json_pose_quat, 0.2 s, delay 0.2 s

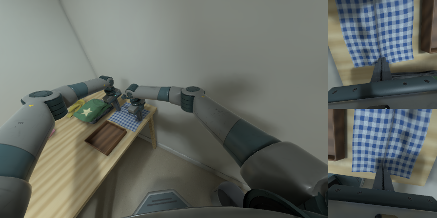R 657 109 13, 0 0 -100, 84 -54 0, 2. L 775 288 13, 0 0 -100, -85 53 0, 2. Base. Camera 135 -8 661, 68 -8 -73, -11 -99 0
{"right": {"position": [0.657, 0.109, 0.013], "rotation": [0.000, 0.876, 0.482, 0.002], "gripper": 0.002}, "left": {"position": [0.775, 0.288, 0.013], "rotation": [0.000, 0.483, -0.876, 0.002], "gripper": 0.002}, "base": [0.000, 0.000, 0.000]}

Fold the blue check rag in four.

{"right": {"position": [0.657, 0.108, 0.015], "rotation": [-0.001, 0.877, 0.480, 0.000], "gripper": 0.003}, "left": {"position": [0.775, 0.288, 0.014], "rotation": [0.000, 0.483, -0.876, 0.001], "gripper": 0.003}, "base": [0.000, 0.000, -0.001]}
